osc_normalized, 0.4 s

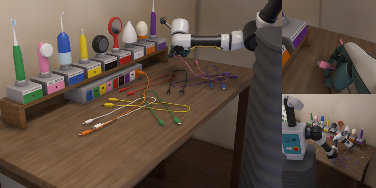R 414 -549 70, 37 -26 -89, -57 -82 0, 5, tips 18 32 107, 19 59 109, 7 45 62, -10 42 56, -22 42 51. Base. Camera 426 1063 533, 8 -92 -38, -100 -9 -1

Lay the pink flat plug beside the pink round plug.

[-0.352, -0.285, -0.168, 0.009, 0.000, -0.554, 1.00, 0.001, 0.007, 0.000, -0.001, -0.007, -0.006, 0.000, 0.000, 0.000, 0.000, 0.000, 0.000, 0.000, 0.000, 0.000, 0.000, 0.000, 0.000]
